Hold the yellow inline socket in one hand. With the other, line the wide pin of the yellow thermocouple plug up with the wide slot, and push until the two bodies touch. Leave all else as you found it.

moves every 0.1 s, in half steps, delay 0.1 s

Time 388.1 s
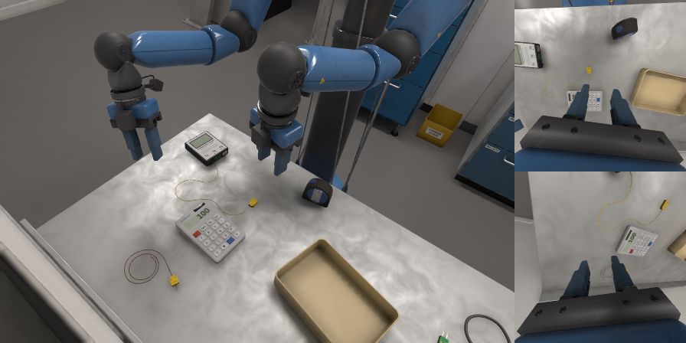C549 R445639380518593469594475478040e492596453 L513624367505600508559503420040e575582409

R517486454502550476500 L482498506505566503500
R517484451502550476500 L482498506507566505500
R518482448502550473500 L484498505508566504500
R519482447503548472500 L487500505508566504500
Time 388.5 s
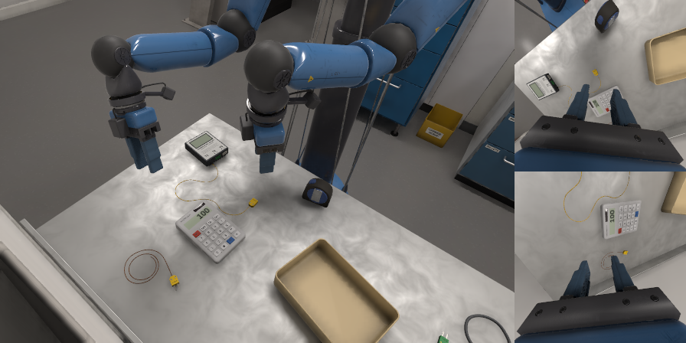C549 R449636369521590462573460445040e491594449 L509624369506599510512509401040e571578408

R520482444503548472500 L485498504508566507500
R520482444503548472500 L487500505508566507500
R520480444503548472500 L488500504508566507500
R520480444505546471500 L490502503508566507500
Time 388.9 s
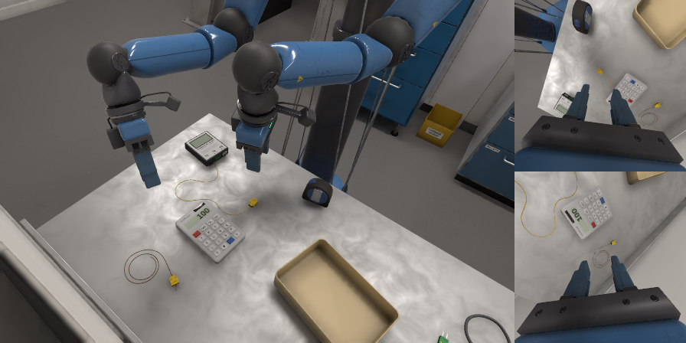C549 R453632356526586456537450422040e490590443 L506624370508599513461515409040e568575407

R520480444505546468500 L491502505508566507500
R520480444505546468500 L491500505508566507500
R518482445505546468500 L492502503511566507500
R518484448507544467500 L492504503511566507500
